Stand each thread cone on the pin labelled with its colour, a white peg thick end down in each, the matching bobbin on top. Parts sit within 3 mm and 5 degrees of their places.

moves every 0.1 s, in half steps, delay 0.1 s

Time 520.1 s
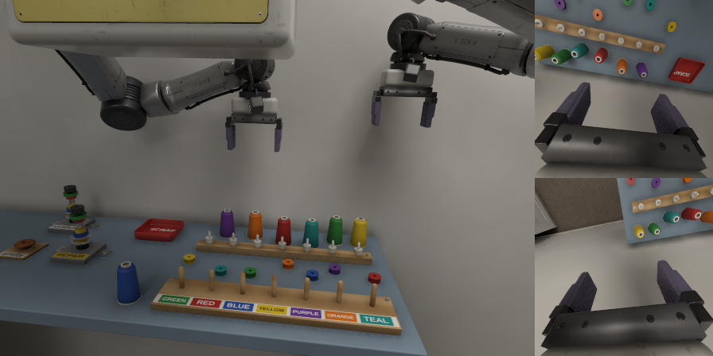C516 R571521433500600500401500511094e615489365 L492537437500600500401500511094e415514451

hold
B496500499
B487500497
B474500495
B461500493
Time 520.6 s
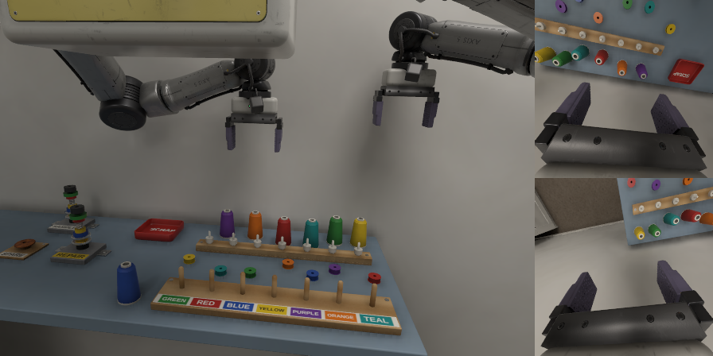C516 R571520429500600500401500512094e614489362 L492536434500600500401500512094e415514449

B450500490
B443500488
B438499488
B437498488
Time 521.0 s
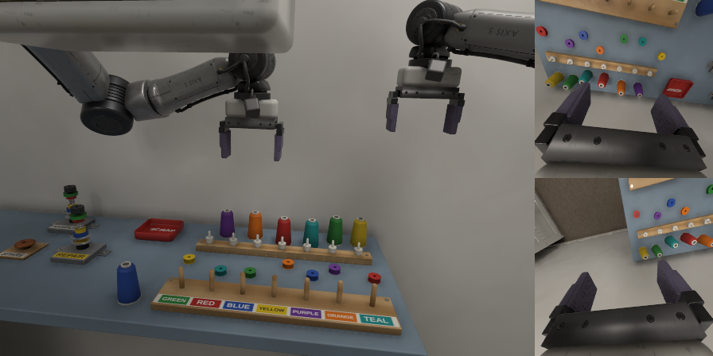C516 R571521404500600500401500515094e612489338 L491537411500600500401500515094e415514431

B439498488
B443497488
B450497489
B460498492
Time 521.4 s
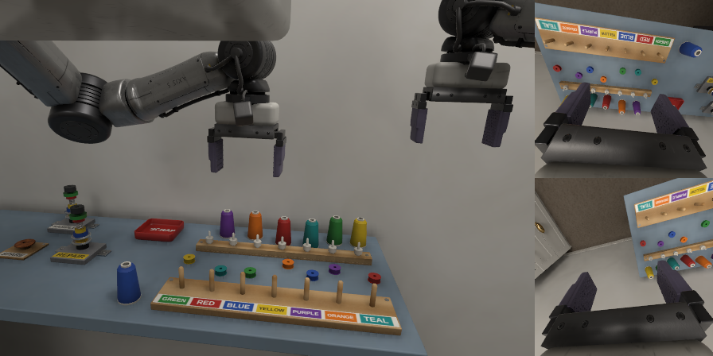C516 R570521374500600500402500519094e609489307 L491537384500600500402500518094e415514406

B471498494
B484499497
hold
hold
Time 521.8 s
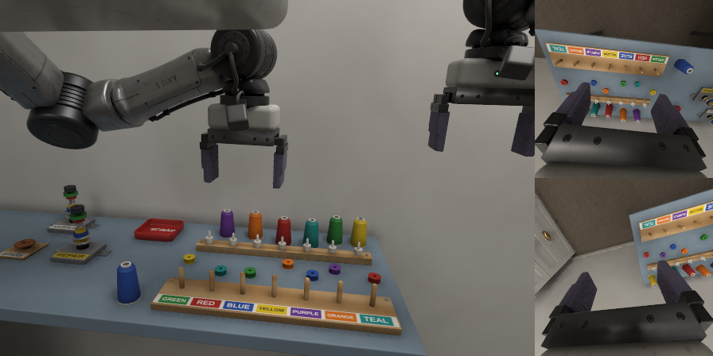C516 R570521361500600500402500520094e607489290 L491537372500600500402500520094e415514393

hold
hold
hold
hold
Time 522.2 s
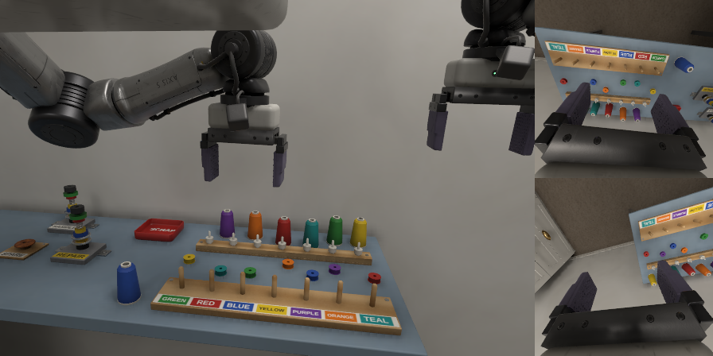C516 R569521362500600500402500520094e607489291 L491537373500600500402500520094e415514394

hold
R496504514500500500460e501498514 L486494508e485484514
R495512532503498499460e504500530 L468488516e465464533
R490526557505498499460e496512546 L443480530e440438551
R487538574507498500500e482540559 L425474537e420414558
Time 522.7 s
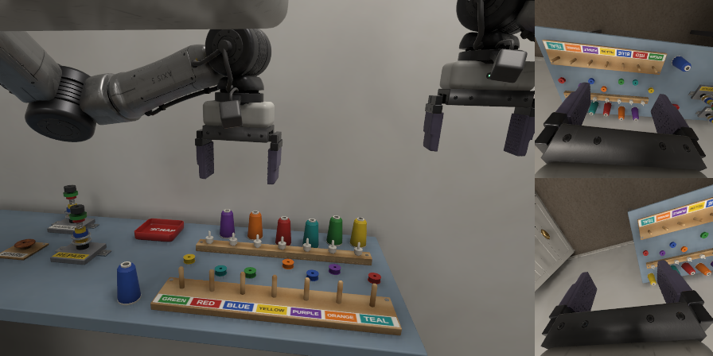C516 R569522365500600501402500519094e607489294 L488535375500600500402500520094e412510397

R485546586510498499460 L414468545e405404551
R483552589510498499500 L408466546e398422529
R484554590510498499500 L407466545
R485554589511496497500 L408468546
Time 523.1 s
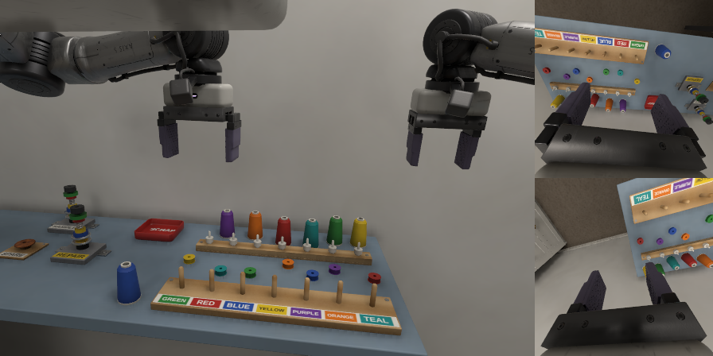C516 R566531383501600507402500518058e601500307 L470529384500600500402500520094e392492407

R485554589511496497500 L408468546
R484554590510498499500 L408468546
R485556589510498499500e452538558 L408468546
R486558587510496499500e451536557 L408466546
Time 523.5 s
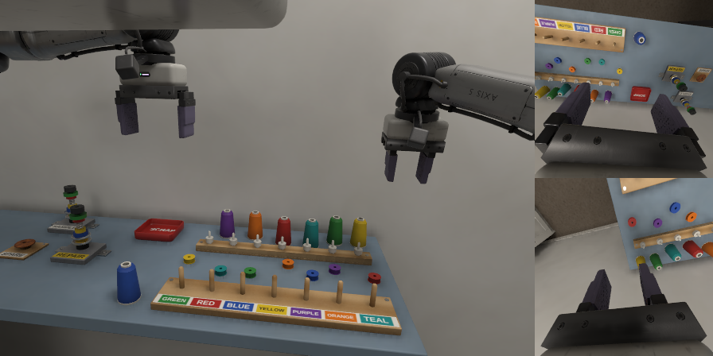C516 R563543402502599514401500516045e592509321 L450522394500600500402500520094e369483404

R486560587510496499500e451528557 L407466545
R486558587511498497500e453518556 L408468546
R486560584511498497500e463502560 L407468548
R485564582510498499500e471490562 L410468547
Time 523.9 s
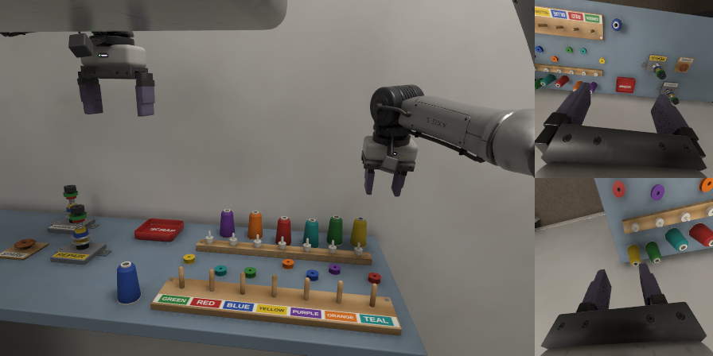C516 R561554419502598519401500513045e582515333 L432515402500600500402500520094e349473394

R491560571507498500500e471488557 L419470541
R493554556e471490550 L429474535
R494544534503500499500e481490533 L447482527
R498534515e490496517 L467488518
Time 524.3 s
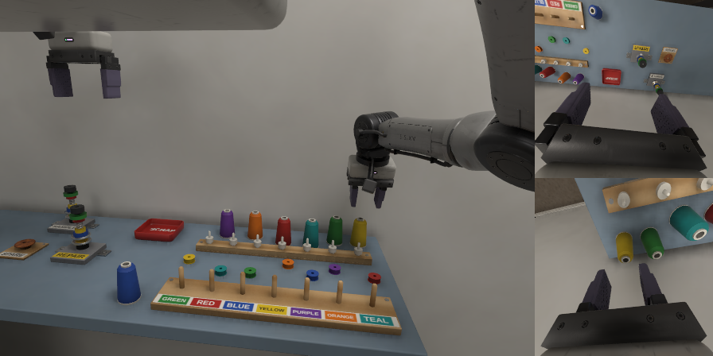C516 R557568437503597525401500512045e575513346 L412508413500600500402500520094e336466384

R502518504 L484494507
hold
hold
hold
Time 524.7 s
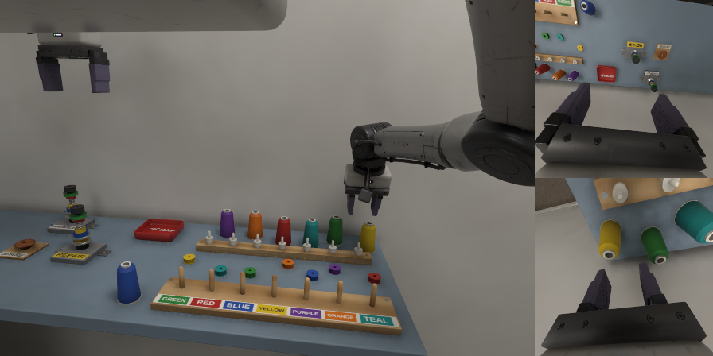C516 R557573439504597526401500512045e574512349 L407506415500600500402500520094e333465381

hold
hold
R507504488
R512508475
R516516465499500502500
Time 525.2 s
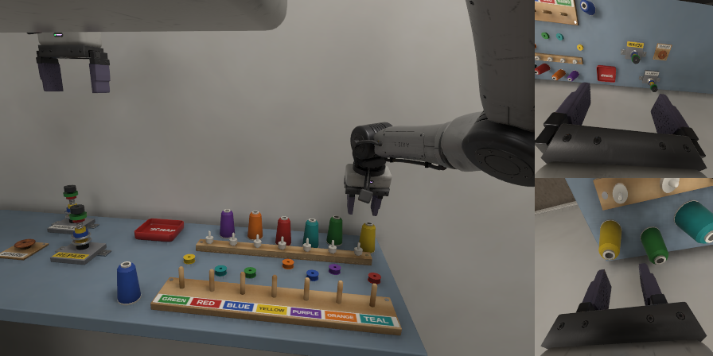C516 R558573438503597526401500512045e575512348 L407506415500600500402500520094e333465381

R515524467
R509536480 L499500502
R503544495
R498540499
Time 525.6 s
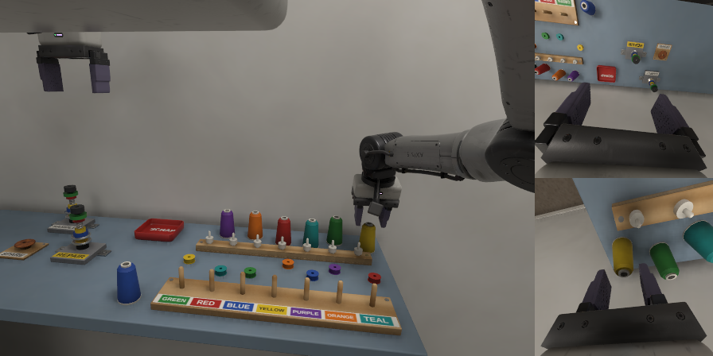C516 R561578431503597525401500512045e577514343 L408507415500600500402500520094e333465381

R498530499500500500483
R501520498
R500512500
hold
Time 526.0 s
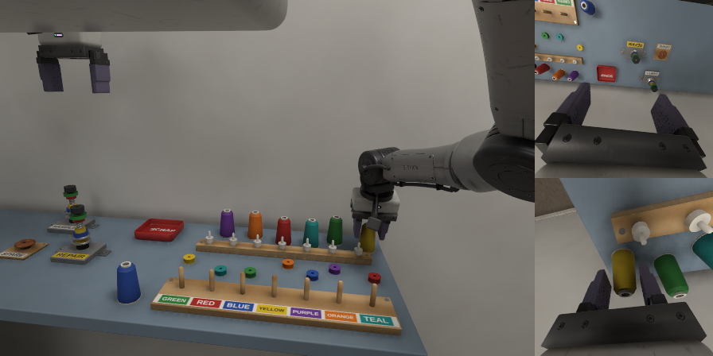C516 R560585431503597525401500512045e575516343 L407507415500600500402500520094e333465381

hold
hold
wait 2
R502498501500500500495
hold
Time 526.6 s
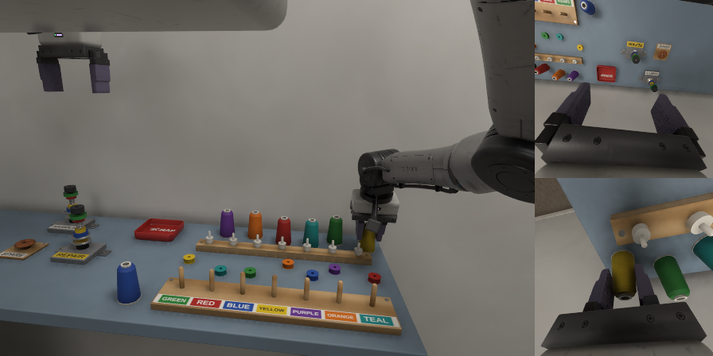C516 R560586431503597525401500512033e574516343 L407507415500600500402500520094e333465381

R500500500
hold
R498498499
R498482499
R496464495
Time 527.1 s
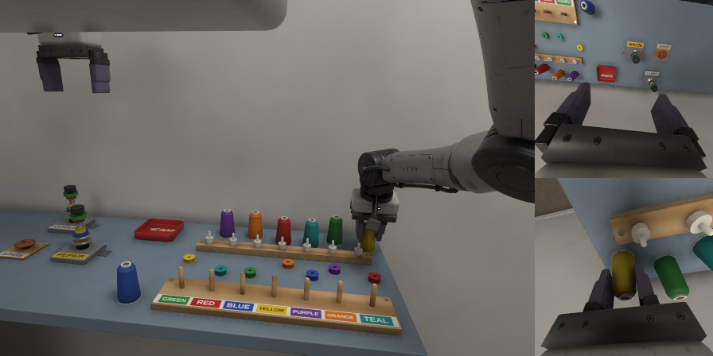C516 R560585431503597525401500512033e575516343 L407506415500600500402500520094e333465381

R481442482e522494478
R460430465
R441436447
R430448434
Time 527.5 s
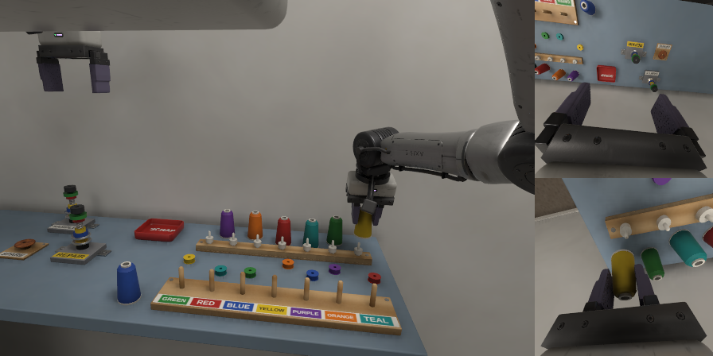C516 R554572426503597526401500512033e579514339 L407506415500600500402500520094e333465381

R422464427
R418474427
R417480424e494522471
R417486424e486528473
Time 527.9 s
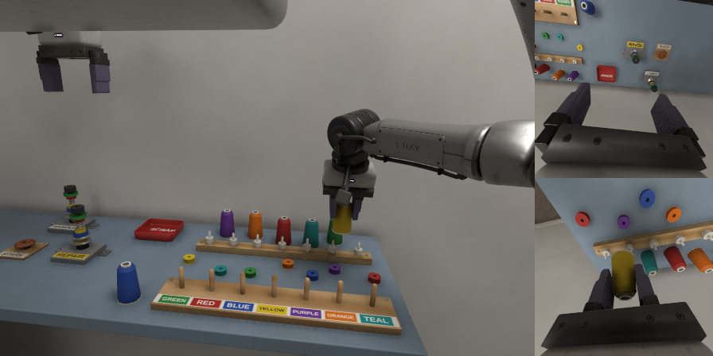C516 R540565413503597526401500512033e583515332 L407507415500600500402500520094e333465381

R415492423
R414496425
R414502425500500500500
R419510425e462538478
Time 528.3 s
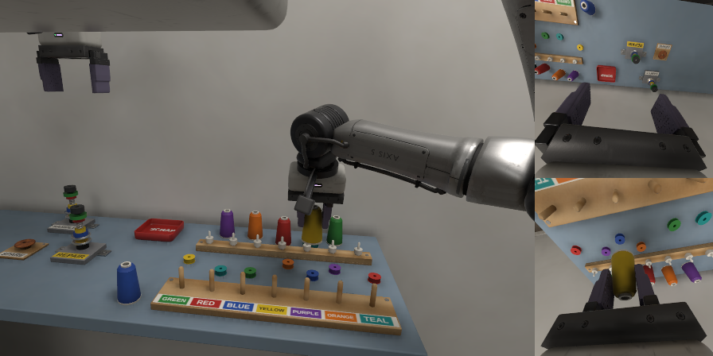C516 R519563394503597526401500512033e579521327 L407506415500600500402500520094e333465381

R428516433
R440522444
R461524468
R483524485
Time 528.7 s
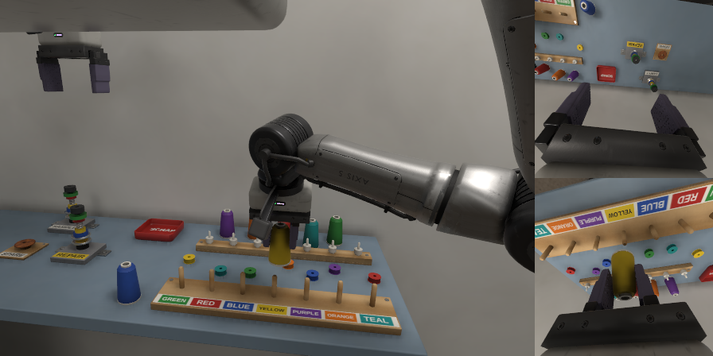C516 R505567381503597526401500512033e571528323 L407506415500600500402500520094e333465381

R496516495
R500508500
hold
hold
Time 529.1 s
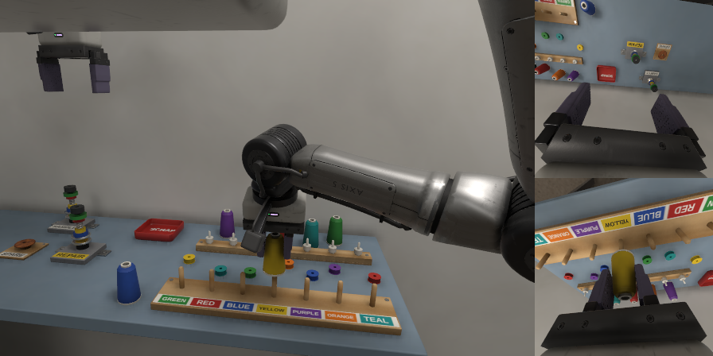C516 R503570380503597526401500512033e569530322 L407507415500600500402500520094e333465381

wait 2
R501506498
R504512498
R502518497
R501522498
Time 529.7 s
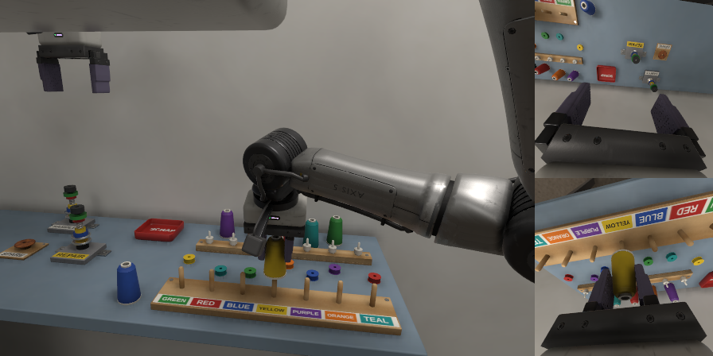C516 R504571380503597526401500512033e570530322 L407507415500600500402500520094e333465381

R498528499
R500534500
R500534500
R500532500
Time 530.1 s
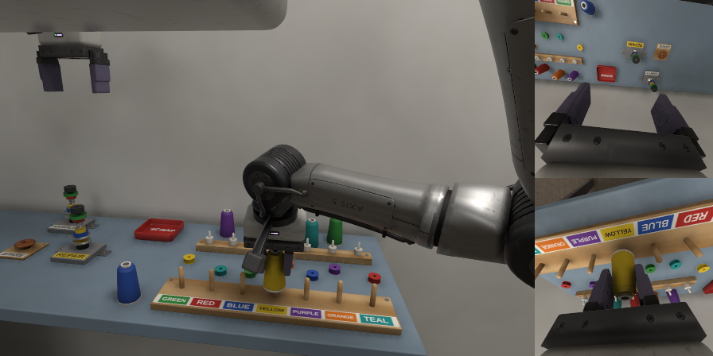C516 R504578380503597525401500512033e569531320 L407507415500600500402500520094e333465381

R500524500e501498503
R500514500e503496506
hold
hold
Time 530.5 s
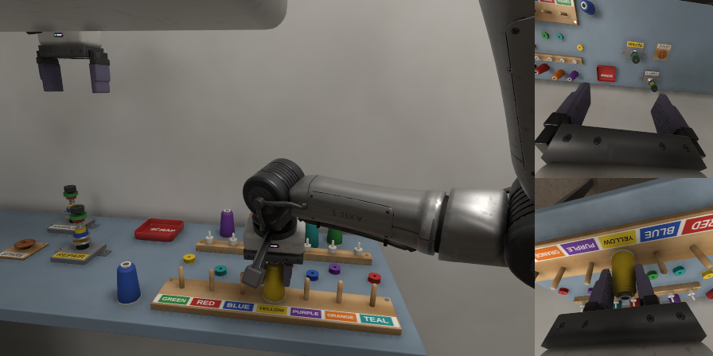C516 R504582380503597526401500512033e569531321 L407506415500600500402500520094e333465381

hold
R500500500500500500510
R500500500500500500508
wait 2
R500494500
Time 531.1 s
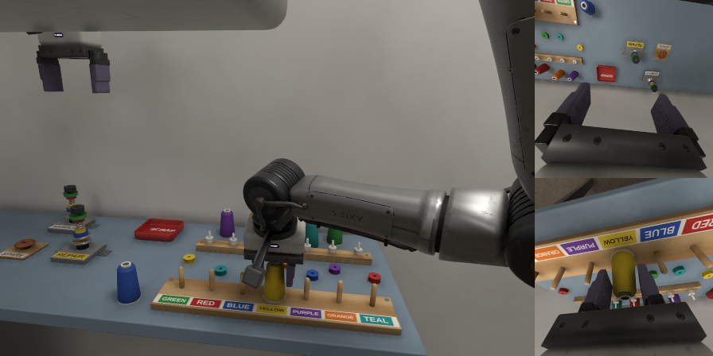C516 R504582380503597526401500512043e569531321 L407507415500600500402500520094e333465381

R499480502
R502468517
R505460542
R508460570
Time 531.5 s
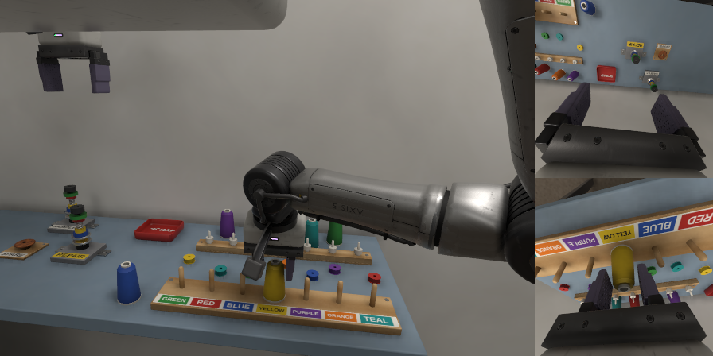C516 R504579381503597526401500512041e570530322 L407507415500600500402500520094e333465381

R510468587
R512476595500500500504e481488556
R512482599
R510488598
